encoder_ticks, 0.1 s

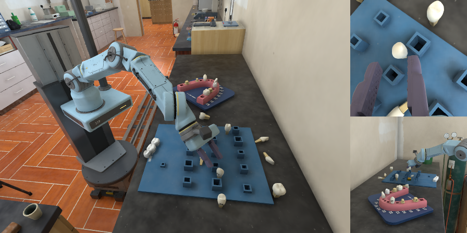R joints -10 62 -33 54 36 25 158, 884 -67 75, 75 -16 -64, -21 -98 1, 32. Torso joints 451. Camera 1017 -368 491, -51 61 -61, 79 61 -6
1934,2754,1669,2662,2463,2335,3847,32,451

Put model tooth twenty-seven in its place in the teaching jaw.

1942,2781,1658,2622,2460,2351,3861,32,451
